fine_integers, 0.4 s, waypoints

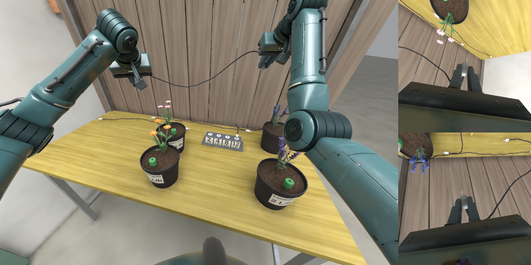R 712 -196 467, 71 6 -70, -9 100 0, 14. L 601 276 417, 66 31 -68, -42 91 0, 14. Base. Camera 117 6 547, 82 7 -57, 9 -100 0
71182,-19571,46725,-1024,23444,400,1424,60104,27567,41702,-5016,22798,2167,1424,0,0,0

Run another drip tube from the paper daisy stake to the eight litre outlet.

71156,-19466,46734,-1026,23439,391,0,60086,27669,41688,-5025,22795,2155,0,-329,-933,31
